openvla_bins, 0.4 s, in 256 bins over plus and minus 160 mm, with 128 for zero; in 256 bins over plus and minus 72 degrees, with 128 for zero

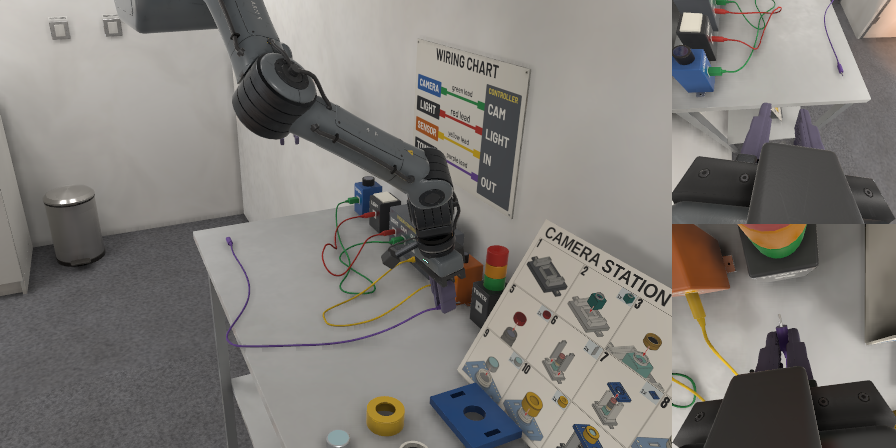R 205 147 1152, 21 85 49, 39 39 -84, 12. L -131 -240 1716, 12 86 -50, -99 7 -12, 30. Base. Camera 685, -1 -91 -42

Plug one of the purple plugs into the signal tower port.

148 135 132 128 129 129 0 128 128 128 128 128 128 81 128 128 128
